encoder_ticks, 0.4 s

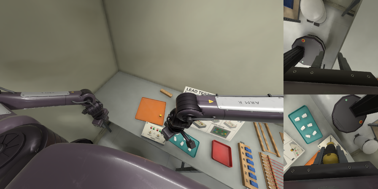R joints 98 23 -110 124 -72 -2 135, 326 -57 210, -1 -1 -100, -80 60 0, 33. L joints 85 87 -122 121 -57 -18 35, 292 365 103, 0 0 -100, 99 12 0, 42. Torso joints 829. Base. Head 20 50. Camera 127 28 755, 60 22 -77, 34 -94 0
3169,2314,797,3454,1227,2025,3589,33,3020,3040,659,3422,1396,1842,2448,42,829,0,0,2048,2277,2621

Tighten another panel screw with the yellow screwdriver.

3219,2295,750,3460,1277,2046,3020,0,3019,3039,658,3421,1398,1842,2448,42,829,0,0,2048,2277,2621
